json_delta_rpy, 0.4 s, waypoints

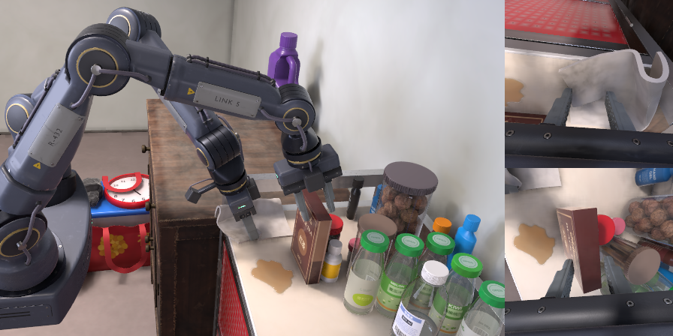R 620 -239 159, 35 -1 -94, 94 1 35, 41. L 531 -102 18, 38 1 -93, -3 100 0, 45. Camera 282 -980 716, 23 83 -51, 97 -21 9

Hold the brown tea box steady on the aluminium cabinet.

{"right": {"position": {"x": -0.5, "y": 0.2, "z": -0.7}, "rotation": {"roll": 0.0, "pitch": 0.1, "yaw": 0.0}, "grip": 0.32}, "left": {"position": {"x": -0.1, "y": 0.0, "z": -1.9}, "rotation": {"roll": 0.1, "pitch": 0.1, "yaw": 0.0}}}
